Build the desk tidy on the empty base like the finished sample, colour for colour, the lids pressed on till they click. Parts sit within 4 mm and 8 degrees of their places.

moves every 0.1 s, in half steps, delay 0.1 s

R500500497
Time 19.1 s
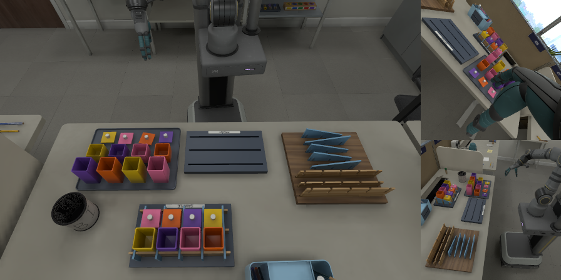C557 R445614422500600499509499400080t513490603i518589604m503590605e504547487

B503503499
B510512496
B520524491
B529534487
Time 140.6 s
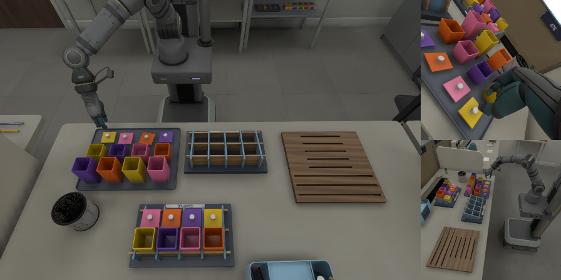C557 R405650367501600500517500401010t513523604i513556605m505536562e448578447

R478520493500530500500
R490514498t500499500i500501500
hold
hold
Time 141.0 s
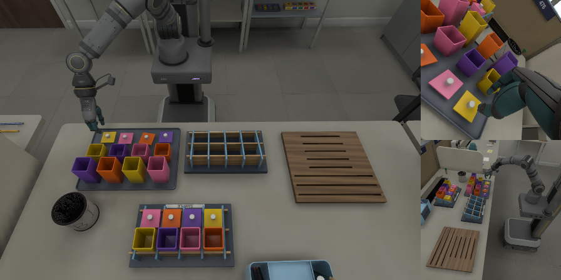C557 R401654366501600500500500400013t513521604i513557605m505536563e449580445

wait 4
R502500499
hold
hold
hold
R500516500
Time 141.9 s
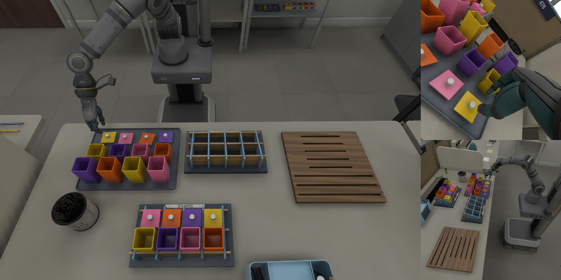C557 R402654366500600500500500400013t512521604i513558605m505536563e449580445

R500534500
R500550500
R500554500
R500548500
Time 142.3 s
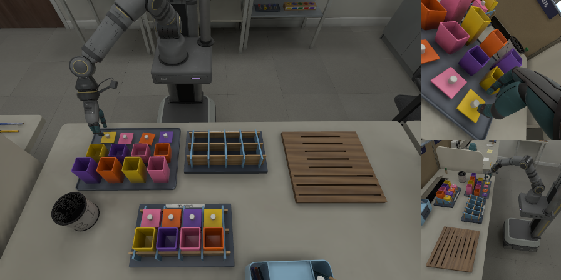C557 R402660366500600500500500400013t512521604i513558605m505536563e448581443

R500538500
R500524500
hold
hold
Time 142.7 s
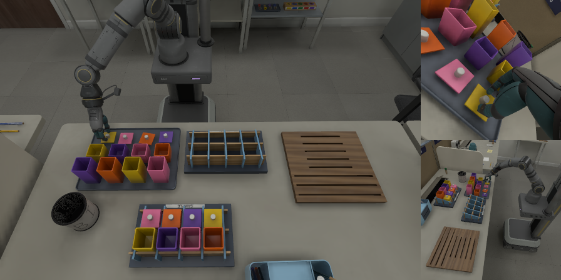C557 R402666366500600500500500400013t512521604i513558605m505536563e447583442

hold
Rt500503500i500498500
Rt500505500i500496500
Rt500505500i500496500
Rt500505500i500495500
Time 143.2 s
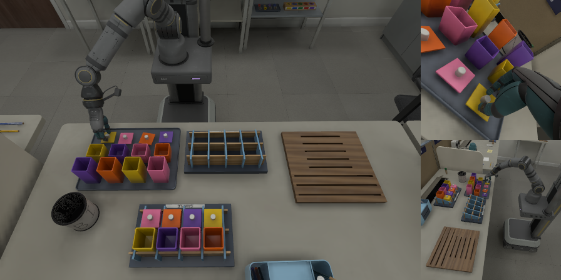C557 R402666366500600500500500400008t513525604i513555605m505536563e447583442

Rt500504500i500495500
Rt500504500i500495500
Ri500498500
Rt501504499i501496499m500500499
Rt501509497i502491497m500500497
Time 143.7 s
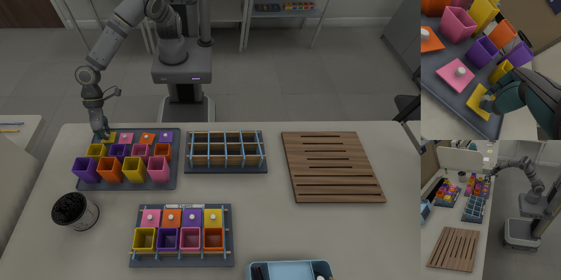C557 R402666366500600500500500400003t513528605i513551606m505536563e447583442

Rt501512495i502488495
R500496500m500500497
R499476498t501513496i502488496m500500497
R499452498e515490511
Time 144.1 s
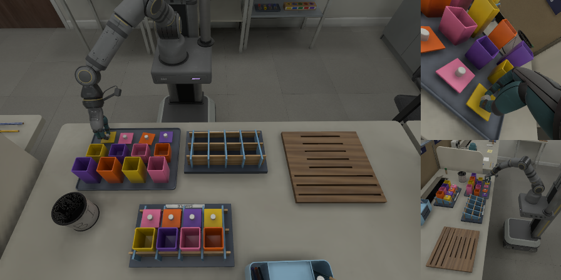C557 R402666366500600500500500400002t513529604i513550605m505537559e447583442

R496430490501502502500m500500497
R496420477
R495426451500504500500
R493444429500504500500t501512496m500500498
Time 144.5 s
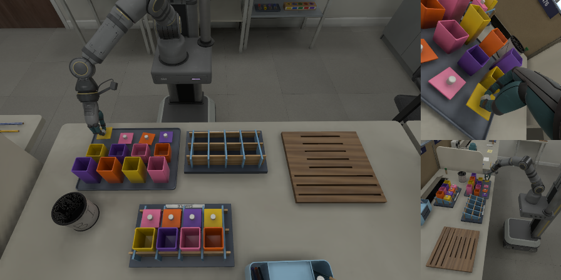C557 R402656364500600500499500400001t513530604i514550605m505537556e449581443

R491468417500504500500
R491484420500504500500
R493498437t502511496m500501498
R496506456
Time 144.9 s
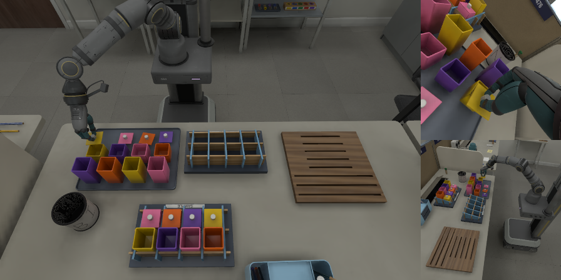C557 R400648351500600501497501400001t513530604i514550605m505537554e447588437

R497510476
R498510489
R499508496
hold
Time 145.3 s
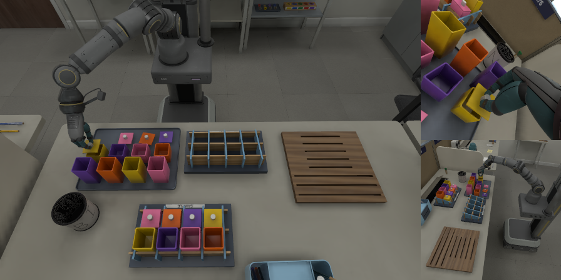C557 R400650345500600500497500400002t513529604i514550605m505538553e444594433

R500500500500502500500
hold
hold
hold
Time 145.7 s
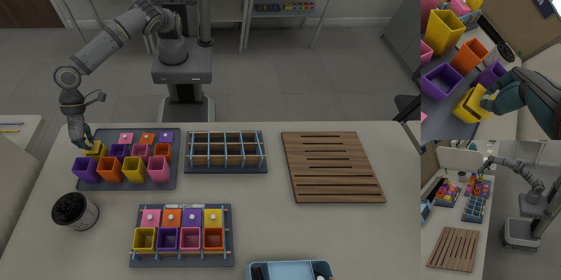C557 R400650345500600500496500400002t513529604i514550605m505538553e445594433

R500500500
R500504500498504501500
R500508500497506503500
R500512503497508503500
R500514503497508503500
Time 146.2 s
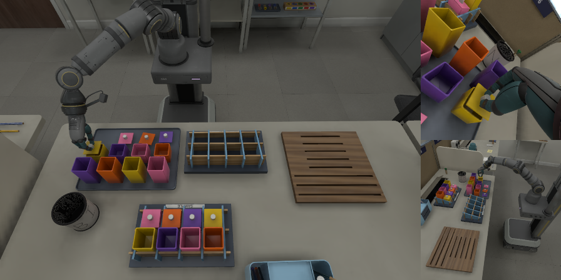C557 R400651345499600499493499400002t513529604i514550605m505538553e446593434

R500514500t503512496
R500514500
R500514500
R498514501
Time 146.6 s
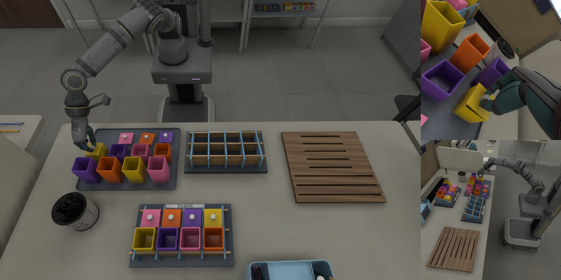C557 R400654345498600498491498400002t514529604i514550605m505538553e447593434

R498514501
R498514501
R500520500
R500524500
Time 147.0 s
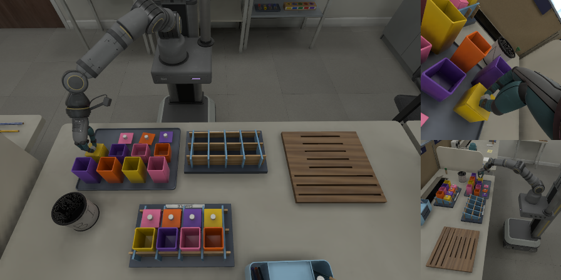C557 R400655346498600498491497400002t514530604i514550605m505538553e447593433

R500528500
R500532500t500512496
R500536500
R499540498
